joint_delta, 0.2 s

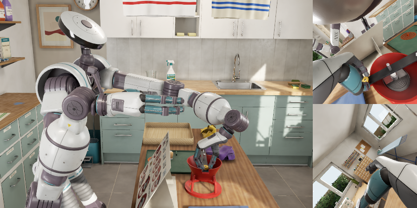R joints 26 43 52 123 66 -68 79, 549 -599 1393, 79 61 -6, 61 -79 3, 119, tips 21 -14 152, 30 130 154, 6 130 155. L joints 100 -4 -91 47 117 -103 -121, 701 -169 981, -1 -3 -100, 99 11 -2, 16, tips 22 -39 153, 34 -77 154, 9 -75 155. Torso joints 511. Base. Camera 639 -1474 1612, -13 96 -26, 99 13 1

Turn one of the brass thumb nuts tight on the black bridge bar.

R499499500500500500499500 L510463470461481446394485t498490497i499505498m499506498 B500500500
